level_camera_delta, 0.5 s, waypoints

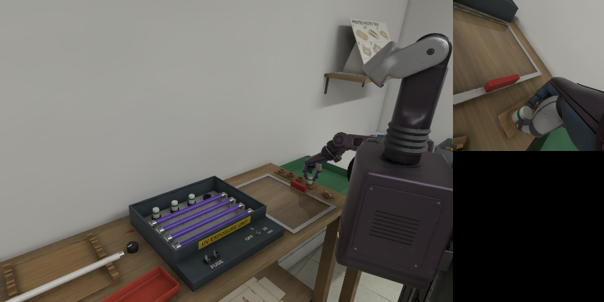R 374 550 1097, 0 100 0, -92 0 40, 9, tips 12 23 105, 13 55 106, 5 36 63, -8 34 56, -18 33 50. Base. Camera 591, 2 38 93, 100 -4 0

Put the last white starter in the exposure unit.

R499484500500500500491t502517494i503484494m500500495r500500497l501501498 B500500500
